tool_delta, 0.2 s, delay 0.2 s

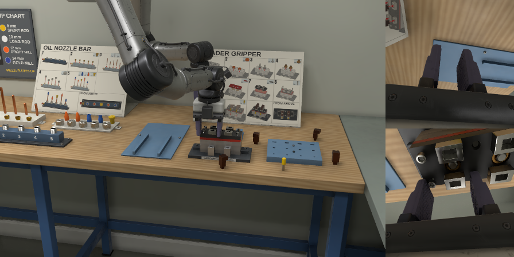R 51 484 1248, 1 100 0, 98 -1 -19, 54. L 26 448 1485, 0 100 0, -19 0 -98, 26. Base. Camera 573, 0 36 93, 100 0 0

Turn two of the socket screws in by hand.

R520509500500500500500 L500500500 B500500500
